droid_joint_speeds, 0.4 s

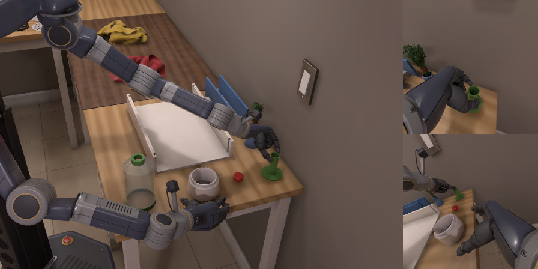R joints 2 49 -41 29 104 -52 -23, 603 82 65, -35 79 -50, 92 40 0, 96, tips 15 -12 123, 21 106 124, 4 106 125, -13 107 122, -28 104 102. L joints 28 52 -56 47 -5 -55 120, 737 352 86, 63 -12 -77, -20 -98 0, 24, tips 15 -19 124, 15 -74 125, 6 -43 74, -10 -40 66, -22 -39 60. Torso joints 660. Base. Camera 887 -700 939, -29 74 -61, 92 39 4

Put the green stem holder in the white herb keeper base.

[0.00, 0.00, 0.00, 0.00, 0.00, 0.00, 0.00, 0.00, 0.000, 0.000, 0.000, 0.000, 0.000, 0.000, 0.000, 0.000, 0.000, 0.000, 0.000, 0.000, 0.000, 0.000, 0.000, -0.03, -0.02, 0.00, -0.09, -0.04, 0.07, 0.05, 0.85, 0.000, -0.011, 0.000, 0.000, 0.014, 0.000, 0.000, 0.000, 0.000, 0.000, 0.000, 0.000, 0.000, 0.000, 0.000, 0.000, 0.000, 0.000, 0.000]
